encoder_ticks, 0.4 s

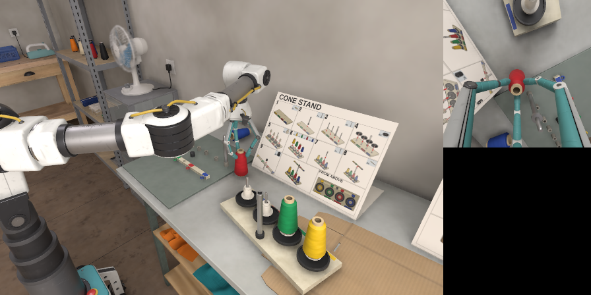R joints 96 44 -85 60 -93 94 74, 682 -328 92, 0 0 -100, -51 86 0, 32, tips 0 -24 198, 19 11 198, -19 11 198. Torso joints 286. Base. Camera 73 -961 630, 55 67 -50, 75 -66 -6
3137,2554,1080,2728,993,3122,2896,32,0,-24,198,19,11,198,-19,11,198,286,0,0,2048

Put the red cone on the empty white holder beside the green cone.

3161,2554,1085,2725,996,3150,2892,18,0,-13,196,6,3,195,-6,3,194,286,0,0,2048
